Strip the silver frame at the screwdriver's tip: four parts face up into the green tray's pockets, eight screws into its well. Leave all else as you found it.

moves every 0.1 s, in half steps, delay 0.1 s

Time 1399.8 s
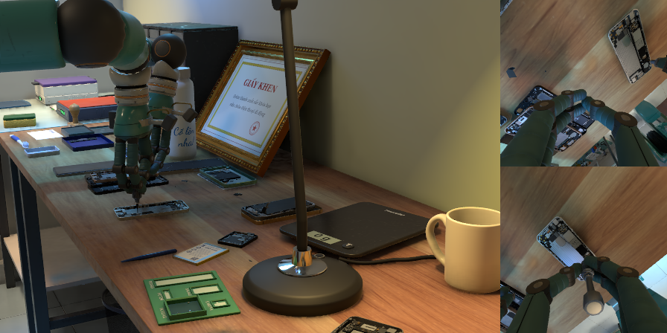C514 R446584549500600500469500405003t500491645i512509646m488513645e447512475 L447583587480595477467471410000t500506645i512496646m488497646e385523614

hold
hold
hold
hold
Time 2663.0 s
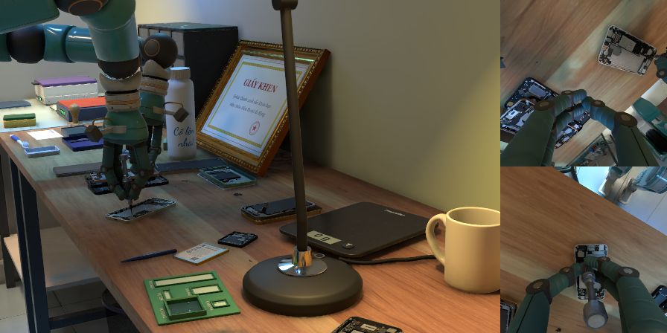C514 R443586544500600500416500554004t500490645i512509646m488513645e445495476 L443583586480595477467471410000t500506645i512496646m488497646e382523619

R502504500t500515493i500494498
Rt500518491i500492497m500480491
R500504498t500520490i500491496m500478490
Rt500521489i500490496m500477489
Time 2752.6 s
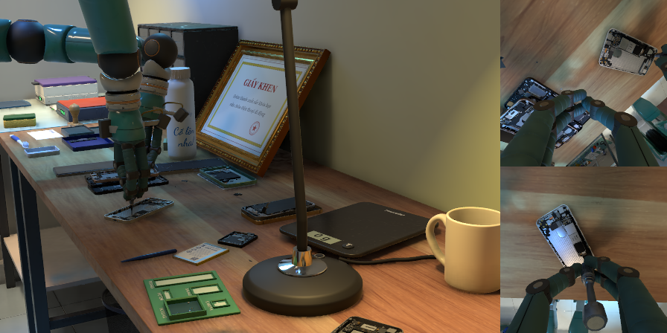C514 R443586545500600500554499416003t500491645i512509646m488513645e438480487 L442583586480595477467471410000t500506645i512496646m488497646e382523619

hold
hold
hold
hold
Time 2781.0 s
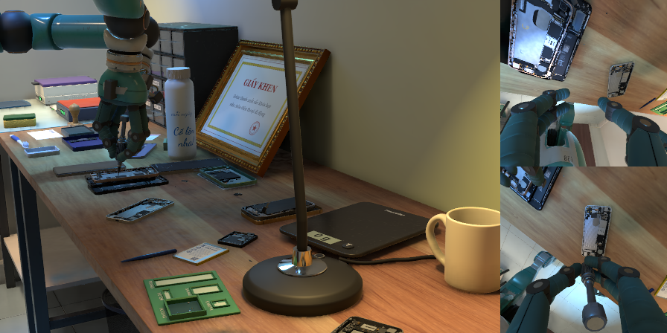C514 R438568546482598509588521458004t500490645i512509646m488513646e439478474 L434569586484589457579485441040t500529645i512472647m488472646e371518633

R479500508513526520500 L492488501493464509500
R479500508513526520500 L490488500493464509500
R481500507515524520500 L490486500493466507500
R481500507517524517500 L490486502491464508500
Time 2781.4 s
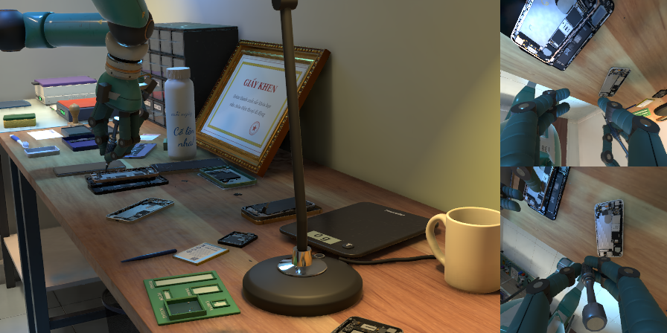C514 R433568548471594521576535446004t500490645i512509646m488513646e440480469 L432567586490586450592488461040t500529645i512472647m488472646e366518637

R479500508517526517500 L492488499491464508500
R479500508517526517500 L491488497491466506500
R479502508517526515500 L489488498491466506500
R479500508519526515500 L489488498491464506500e459488525
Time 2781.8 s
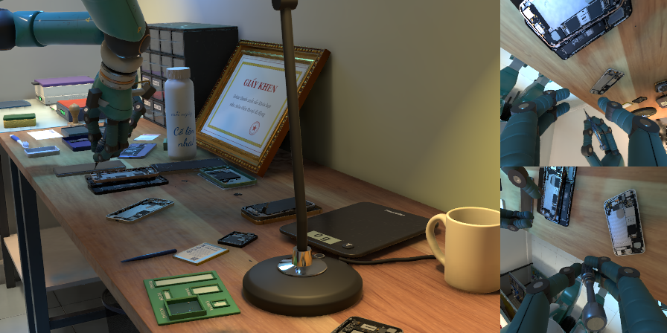C514 R428568550465585540557553438004t500490645i512509646m488513646e441484460 L430564586502582443599492491040t500529645i512472647m488472646e357517643

R479500506521526515500 L491488497489464506500
R481502505518524511500 L491488495488464504500
R488502504511514506500 L491490495490466502500
L491490495490466502500
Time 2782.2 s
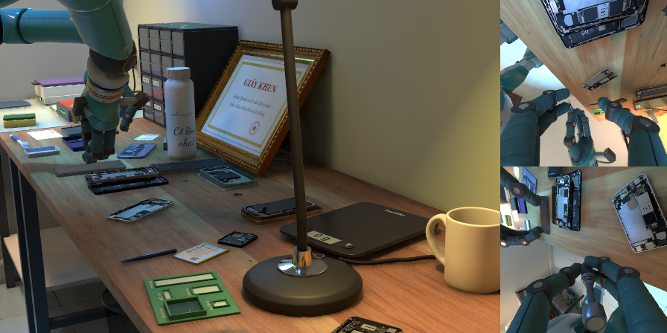C514 R424568552466576556542565437004t500490645i512509646m488513646e441487454 L429561585513578439599495515040t500529645i512472647m488472646e351516647

L491490495488464502500
L491490495488464502500
L490488491490466502500
L489480484492470499500
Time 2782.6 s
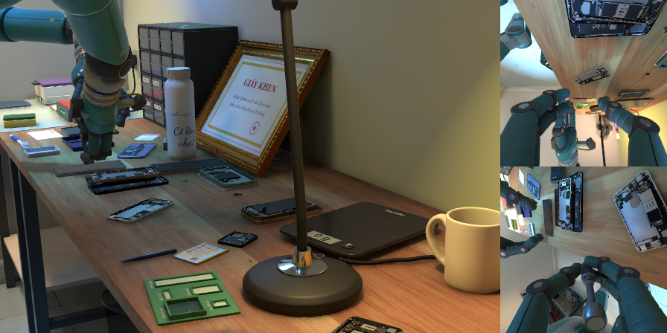C514 R424568552466574558540567437004t500490645i512509646m488513646e441487453 L427559584530573439590499543040t500529645i512472647m488472646e341513651

L483464458494482499500
L477452435
L481452420
L487460419
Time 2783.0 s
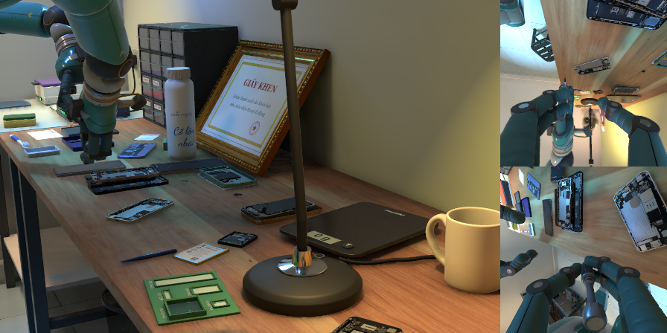C514 R424568552466574558540567437004t500490645i512509646m488513646e441487453 L424551573538571440585500553040t500529645i512472647m488472646e341507651

L491470433
L492480451e524478488
L495490472
hold
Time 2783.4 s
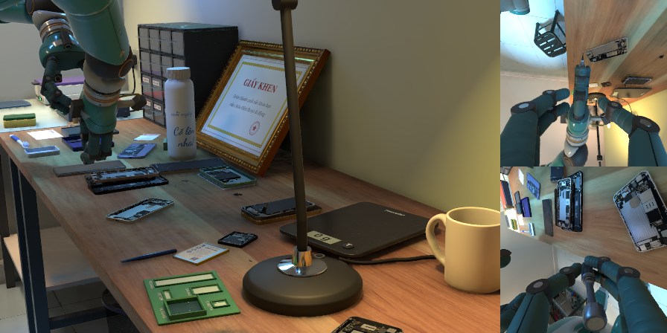C514 R424568552466574558540567437004t500490645i512509646m488513646e441488453 L422545560537571440585500553040t500529645i512472647m488472646e347503648

L500498500
hold
hold
hold
L506518489
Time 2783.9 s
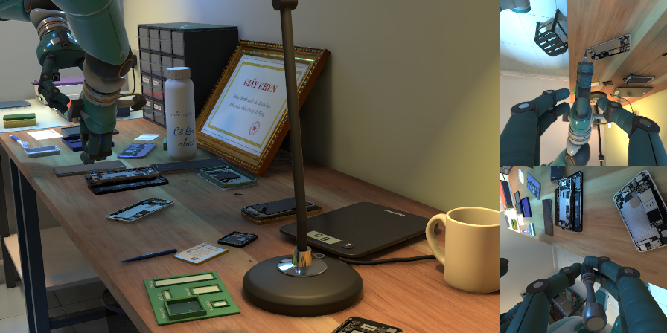C514 R424568552466574558540567437004t500490645i512509646m488513646e441487453 L422545560537571440585500553040t500529645i512472647m488472646e347503648

L513534478
R500500500 L517540471
L519538470
L519538470
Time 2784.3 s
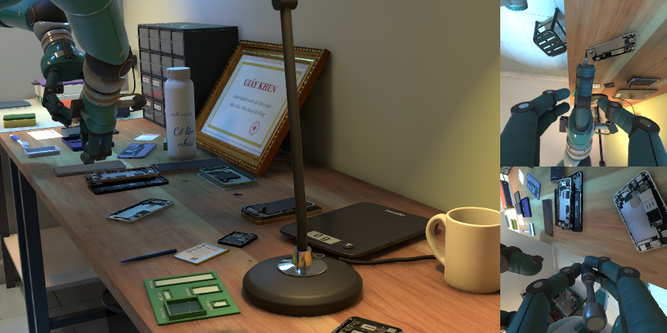C514 R424568552466574558540567437004t500490645i512509646m488513646e441487453 L425553554537571440585500553040t500529645i512472647m488472646e354507645

L517536469
L516530473
L515524479
L508514489
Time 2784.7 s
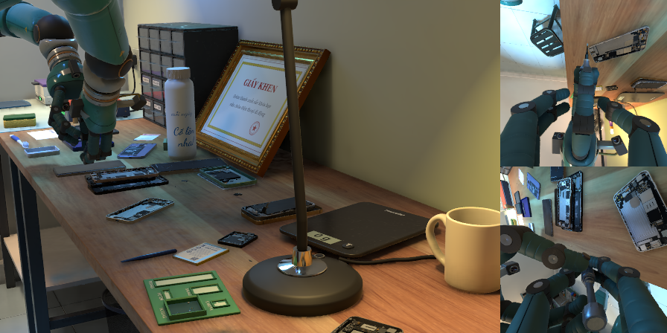C514 R424568552466574558540567437004t500490645i512509646m488513646e441487453 L429559549537571440585500553040t500529645i512472647m488472646e360511642

hold
L500500500
Ri500495499 Lt500496500i500505500m500504500
Lm500505500
Lt500496500i500505500
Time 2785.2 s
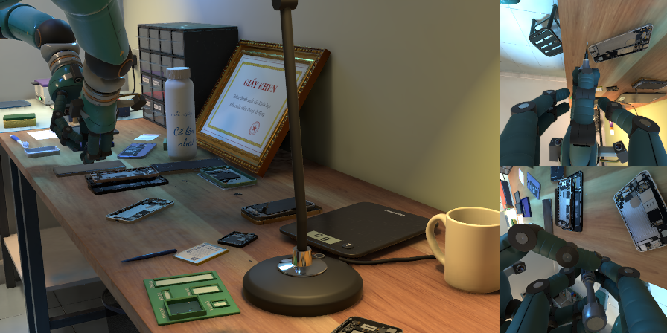C514 R424568552466574558540567437004t500490645i512509646m488513646e441487453 L429560548537571440585500553039t500529645i512473647m488473646e361511641

Lt500496500i500505500m500505500
Lt500496500i500505500m500505500
Lt500496500i500505500
Lt500496500i500505500m500505500
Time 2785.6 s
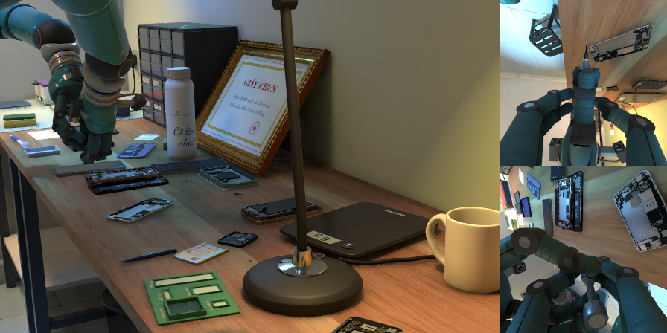C514 R424568552466574558540567437004t500490645i512509646m488513646e441487453 L429560548537571440585500553026t500523645i512480647m488479646e361511641

Lt500496500i500505500m500505500
Lt500496500i500505500
Lt500496500i500506500m500505500
Lt500496500i500506500m500505500
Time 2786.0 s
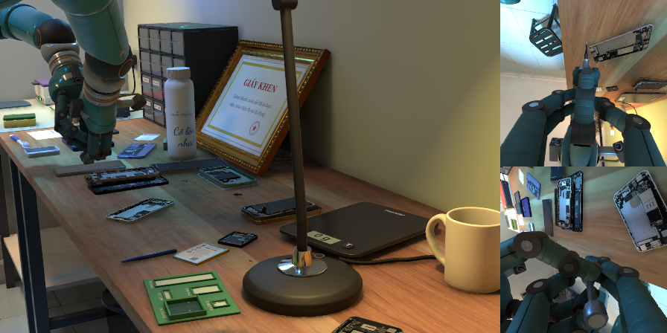C514 R424568552466574558540567437004t500490645i512509646m488513646e441487453 L429560548537571440585500553017t500519645i512485647m488484646e361511641

Lt500496500i500506499m500505500
Lt500496500i500501499m500505500
L500500500t500496500m500505500
Lt500501500m500505500
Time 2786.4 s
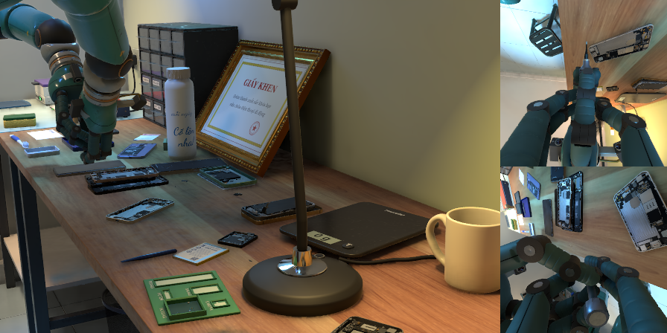C514 R424568552466574558540567437004t500490645i512509646m488513646e441487453 L429560548537571440585500553008t500514645i512488647m488489647e361511641

Lm500505500
Lt500497499i500503499m500502499
Lt500491497i500507498m500505497
Lt500486494i500510496m500508495
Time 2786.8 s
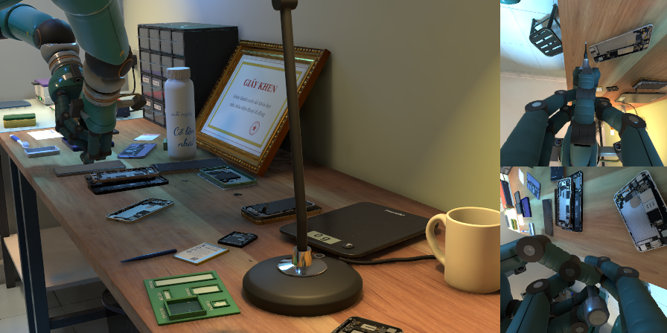C514 R424568552466574558540567437004t500490645i512509647m488513645e441487453 L429560548537571440585500553006t500514645i512488646m488493647e361511641

Lt500488495i500510496m500509495
Li500510496
Lm500509496
hold
Ri500494497
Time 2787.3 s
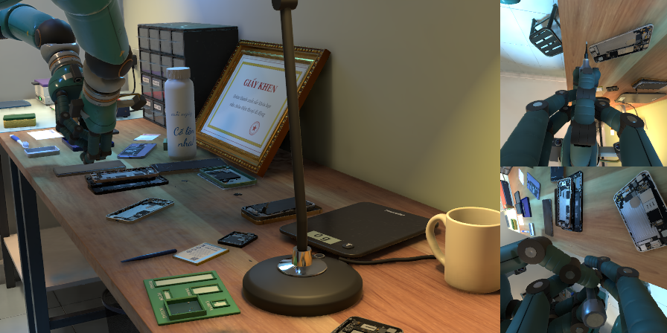C514 R424568552466575558540567437004t500490645i512509646m488513645e441487453 L429560548537571440585500553004t500512645i512489646m488493646e361511641

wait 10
Lt500494498i500505498m500504498
Lt500501500i500501500m500501500
Lt500502500i500498500m500499500
Lt500503500i500497500m500497500
Lt500503500i500496500m500496500
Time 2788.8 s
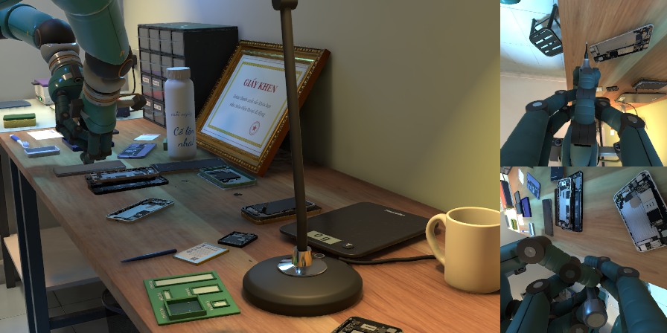C514 R424568552466575558540567437004t500490645i512509646m488513645e441487453 L429560548537571440585500553007t500514645i512487647m488492646e361511641

Lt500506500i500493500m500489500
hold
Lt500504500i500496500
hold
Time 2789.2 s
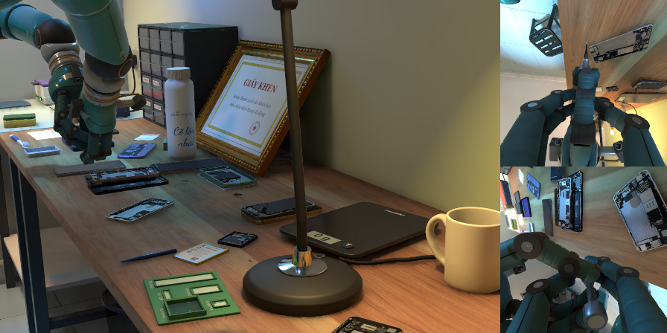C514 R424568552466574558540567437004t500490645i512509646m488513645e441487453 L429560548537571440585500553021t500519645i512481646m488482646e361511641

hold
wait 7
L502496500
L502494500
L504494497
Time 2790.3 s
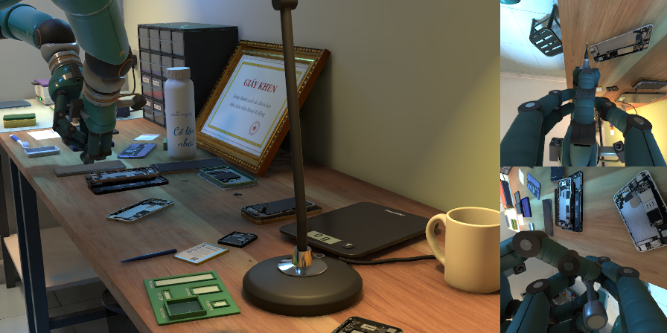C514 R424568552466574558540567437004t500490645i512509646m488513645e441487453 L429559548537571440585500553023t500521645i512480647m488480646e361511641

L502496498
hold
hold
Lt500497500i500504500m500503500
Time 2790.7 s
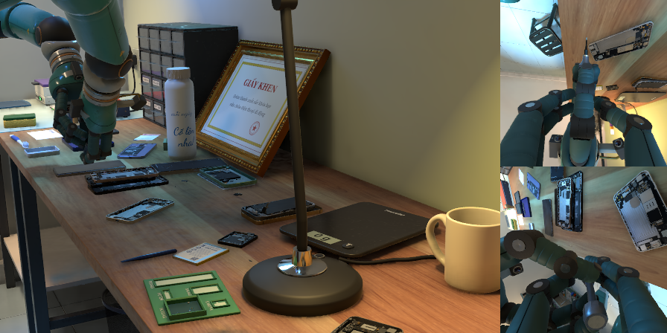C514 R424568552466574558540567437004t500490645i512509646m488513645e441487453 L429559548537571440585500553023t500521645i512480647m488480646e361511641

Lt500496500i500505500m500504500
Li500505500m500504500
Lt500496500i500505500m500504500
Lt500496500i500505500m500504500
Lt500496500i500505500m500504500
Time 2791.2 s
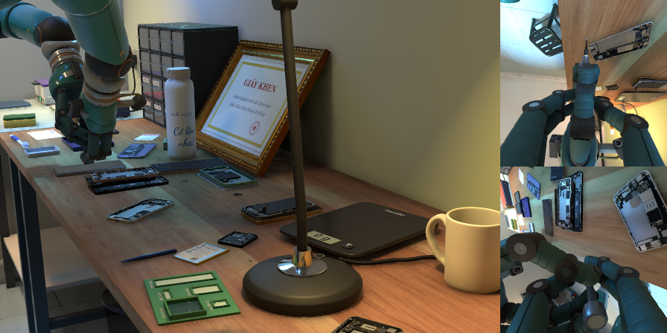C514 R424568552466574558540567437004t500490645i512509646m488513645e441487453 L429559548537571440585500553013t500516645i512486647m488485646e361511641

Lt500496500i500505500m500504500
Lt500496501i500500499m500504501
Lt500498500i500500499m500504500
Lt500501500m500505500
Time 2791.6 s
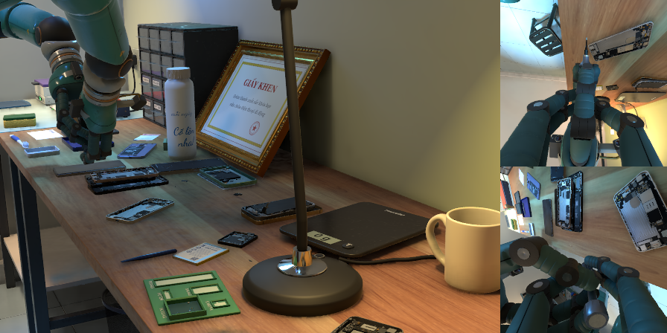C514 R424568552466574558540567437004t500490645i512509646m488513646e441487453 L429559548537571440585500553007t500512646i512488647m488489647e361511641

Lt500497499i500504499m500503499
Rm500483493 Lt500491497i500508498m500505498
Lt500487495i500510497m500507497
Lm500508496
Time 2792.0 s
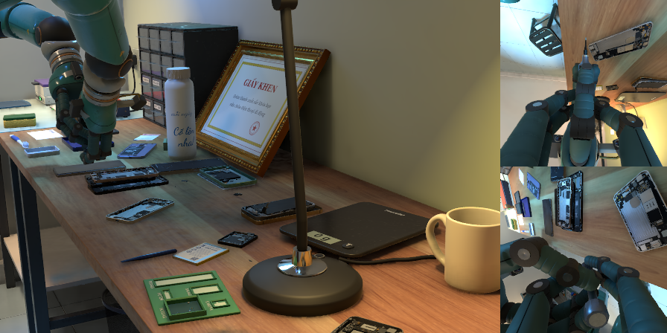C514 R424568552466574558540567437004t500490645i512509646m488513646e441487453 L429559548537571440585500553004t500511646i512489647m488490647e361511641

Li500510496m500509496
hold
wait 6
Rt500507497i500497499m500491497
Rt500499500i500499500m500499500
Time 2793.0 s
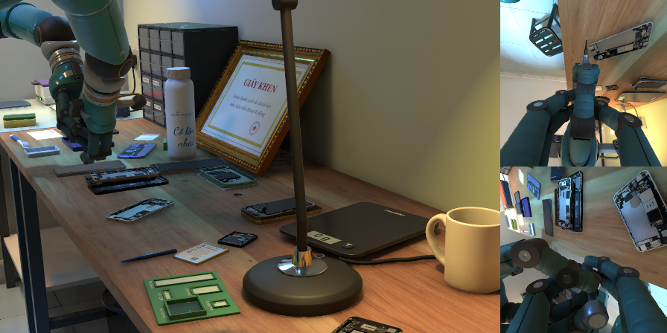C514 R424568552466574558540567437004t500490645i512509646m488513646e441487453 L429559548537571440585500553004t500510645i512489647m488491647e361511641

Rt500498500i500502500m500501500
Rt500498500i500503500m500503500
Rt500497500i500504500m500504500
Rt500491500i500510500m500509500
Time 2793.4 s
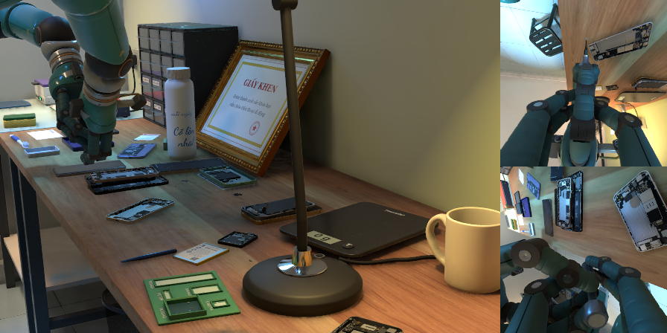C514 R424567552466574558540567437009t500487645i512512646m488516646e441487453 L429559548537571440585500553003t500510645i512489647m488491647e361511641

Rt500490500i500512500m500511500
Ri500512500m500511500
Ri500505500m500504500
Ri500501500m500497500
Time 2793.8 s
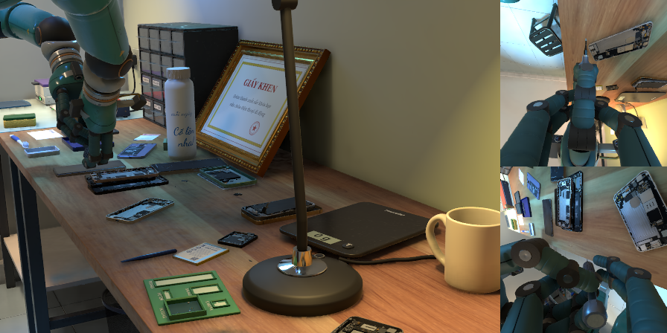C514 R424568552466574558540567437030t500478645i512523646m488527646e441487453 L430559548537571440585500553003t500510645i512489647m488491646e361511641

Ri500498500
Rm500495500
hold
hold
Rm500500501
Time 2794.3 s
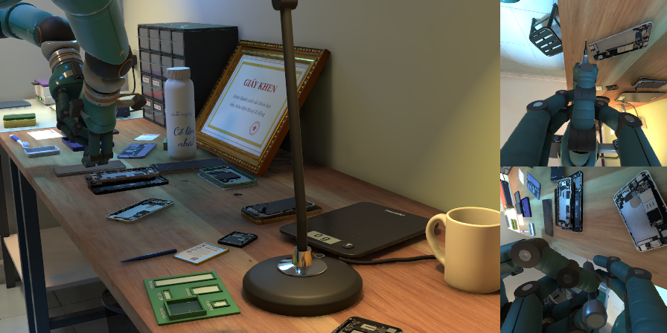C514 R424568552466574558540567437027t500478645i512522646m488521646e441487453 L429559548537571440585500553003t500510645i512489647m488491646e361511641

hold
R500500498503500504500
R503498493505498507500
R504496489505496507500
R504492489
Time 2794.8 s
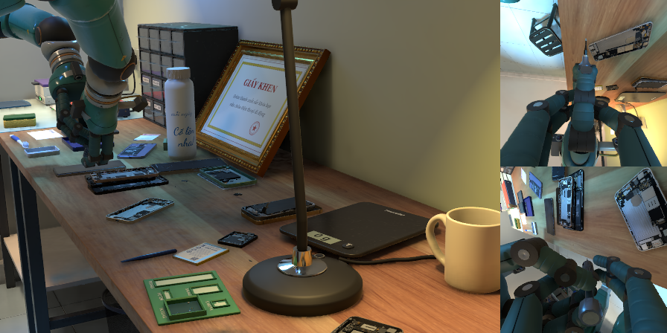C514 R424567551463572559538570439027t500478645i512522646m488522647e442491450 L430559548537571440585500553003t500510645i512489647m488491646e361511641

R505492493
R503492495
R503494495
hold
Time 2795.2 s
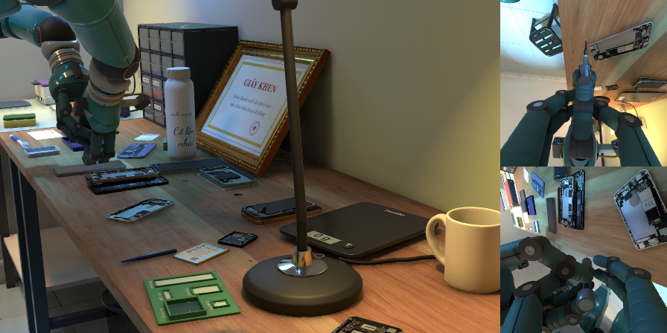C514 R425566550462571559538570440027t500478645i512522646m488522647e441491448 L429559548537571440585500553003t500510645i512489647m488491646e361511641

hold
Rt500504500i500497500m500495500
Rt500505500i500496500m500494500
Rt500505500i500496500m500494500
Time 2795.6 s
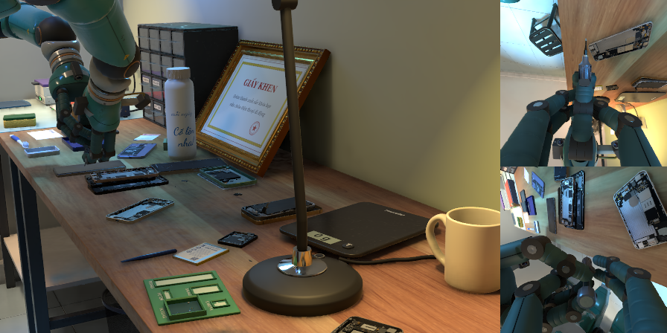C514 R425565550462571559538570440022t500480645i512520646m488519647e441491448 L429559548537571440585500553003t500510645i512489647m488491646e361511641

Rt500505500i500496500m500494499
Rt500505500i500496500m500494499
Rt500505500i500496500m500495500
Rt500505500i500496500m500495500
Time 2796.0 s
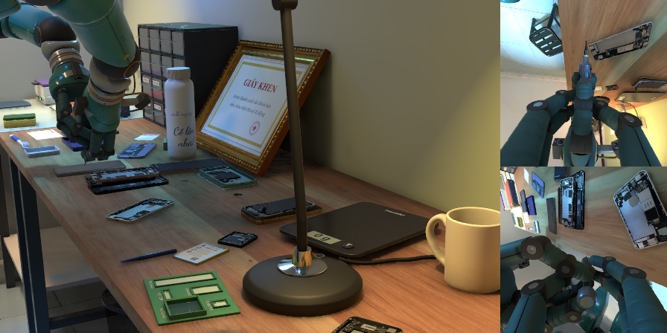C514 R425565550462571559538570440011t500486645i512515646m488513647e441491448 L429559548537571440585500553003t500510645i512489647m488491646e361511641

Rt500505500i500496500m500501500
Rt500504498i500497499m500496498
Rt500512494i500491496m500489495
Rt500516492i500488495m500485494
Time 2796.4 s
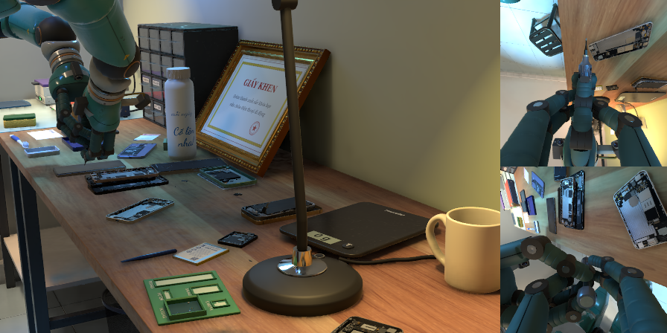C514 R425565550462571559538570440008t500488645i512514646m488512646e441491448 L429559548537571440585500553003t500510645i512489647m488491646e361511641

Rm500487495
Ri500489496
hold
Ri500488495m500487495
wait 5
Rt500508497i500494498m500494498
Rt500501500i500499500m500499500
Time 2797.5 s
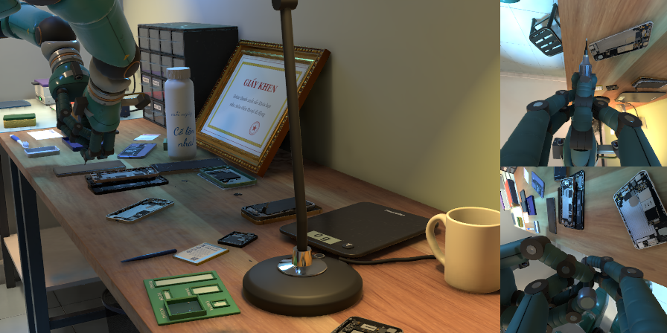C514 R425565550462571559538570440006t500489645i512513646m488511646e441491448 L429559548537571440585500553003t500510645i512489646m488491646e361511641

Rt500499500i500502500m500501500
Rt500497500i500503500m500503500
Rt500496499i500504499m500504499
Rt500494500i500505500m500506500
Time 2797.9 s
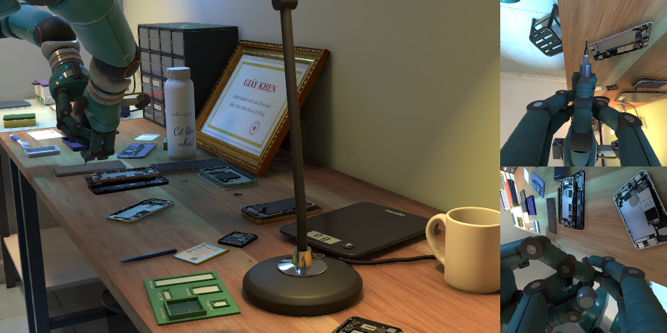C514 R425565550462571559538570440012t500486645i512516646m488514646e441491448 L429559548537571440585500553003t500510645i512489647m488491646e361511641

Ri500505500m500506500
Ri500502500m500503500
Ri500499500m500501500
Rt500499500
Ri500499501
hold
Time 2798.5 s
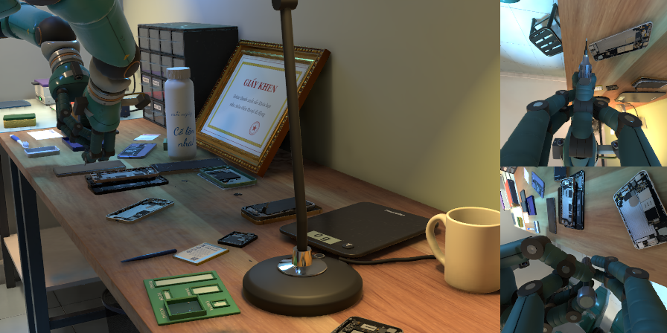C514 R425565550462571559538570440021t500481646i512519647m488519646e441491448 L429559548537571440585500553003t500510645i512489647m488491646e361511641

R500500500498498500500e501496506
R502500500496496503500e502496510
R502500502496496503500
hold
R500498500
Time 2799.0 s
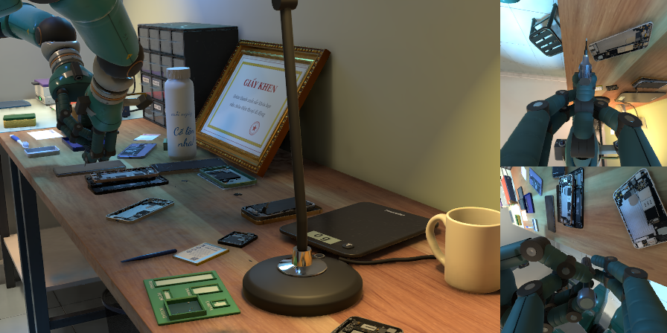C514 R425565550460572557539569439021t500481645i512519647m488519646e441490450 L429559548537571440585500553003t500510645i512489647m488491646e361510641

hold
Rt500505500i500494500m500496500
hold
Rt500505500i500494500m500495500
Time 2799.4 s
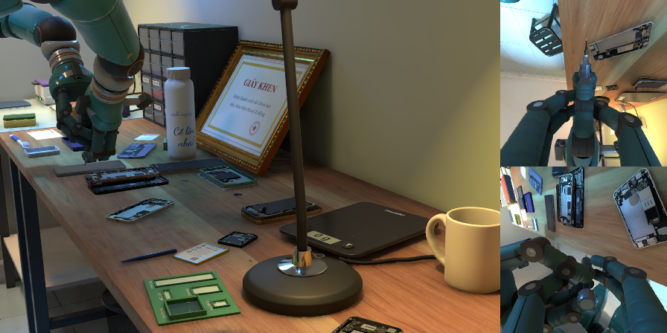C514 R425565550460572557539569439015t500484646i512515647m488516646e441490450 L429559548537571440585500553003t500510645i512489647m488491646e361510641

Rt500505500i500494499m500495500
Rt500505500i500499499m500495500
Rt500501500m500495500
Rt500504498i500495498m500497499
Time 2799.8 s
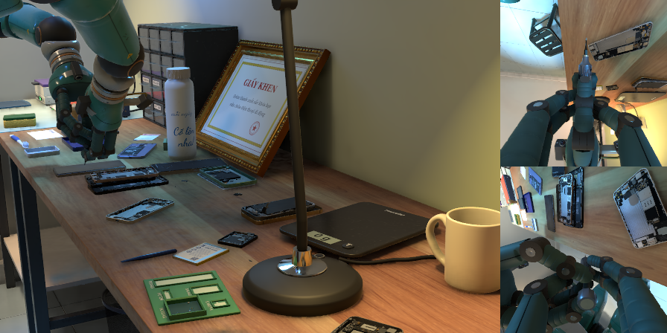C514 R425565550460572557539569439009t500487646i512514647m488513647e441490450 L429559548537571440585500553003t500510645i512489647m488491646e361510641

Rt500512494i500488496m500491496
Rt500517491i500485494m500488494
Rt500516492i500487495
Lt500491496i500508498m500506498
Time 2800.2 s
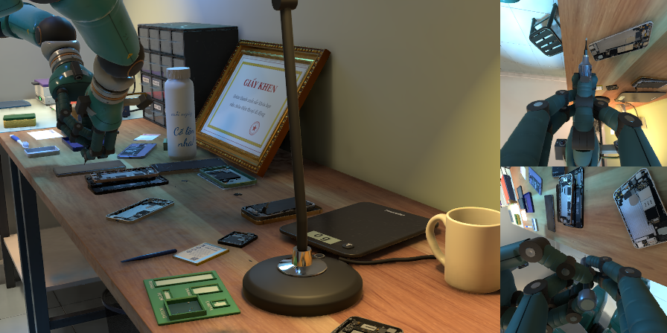C514 R425565550460572557539569439006t500488645i512511646m488511646e441490450 L429559548537571440585500553003t500510645i512489647m488491646e361510641

hold
Li500508497m500506497
Lm500507497
hold
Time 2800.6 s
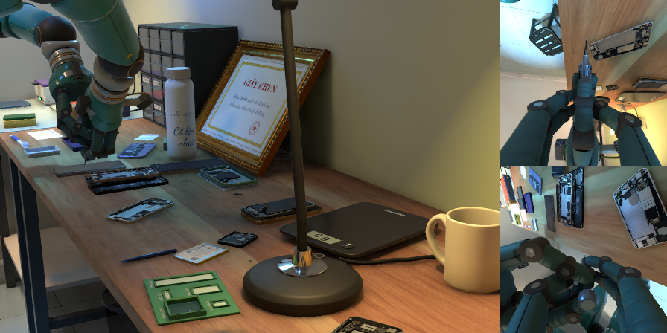C514 R425565550460572557539569439006t500488645i512511646m488511646e441490450 L429559548537571440585500553003t500510645i512489647m488491646e361510641

hold
Lt500495498i500504499m500503499
Lt500499500i500500501m500501500
Lt500501500i500499500m500498500
Lt500503500i500497500m500497500
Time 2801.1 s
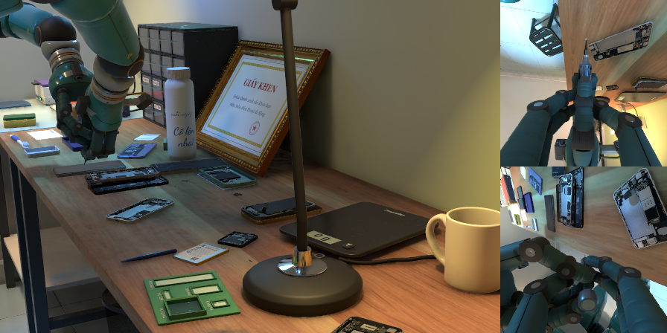C514 R425565550460572557539569439006t500489645i512511646m488511646e441490450 L429559548537571440585500553005t500511646i512488648m488490647e361510641

Lt500504499i500496499m500496499
Lt500508500i500492500m500492500
Lt500515500i500485500m500484500
Li500488500
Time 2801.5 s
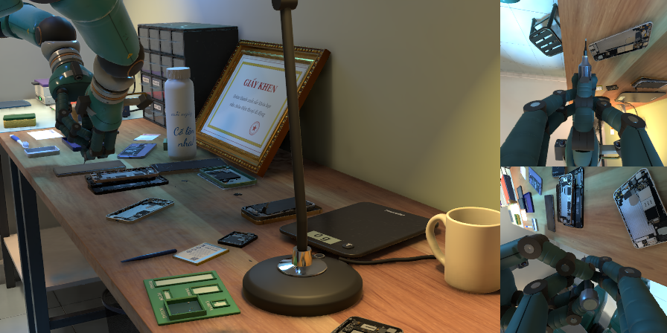C514 R425565550460572557539569439005t500489645i512511646m488511646e441490450 L429559548537571440585500553014t500516645i512484647m488486646e361510641

hold
hold
hold
Lt500501500
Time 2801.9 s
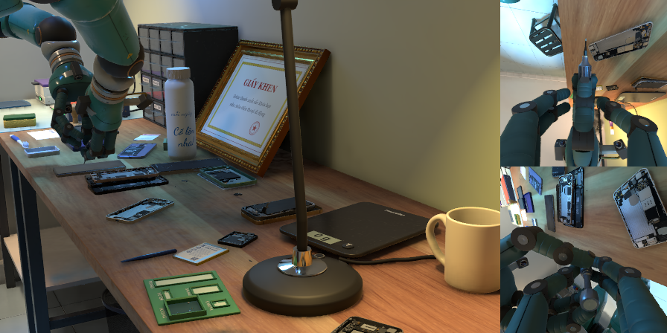C514 R425565550460572557539569439005t500489645i512511646m488511646e441490450 L429559548537571440585500553040t500529646i512472647m488472647e361510641

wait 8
L497492507
L491478518
L484468529
L479462534
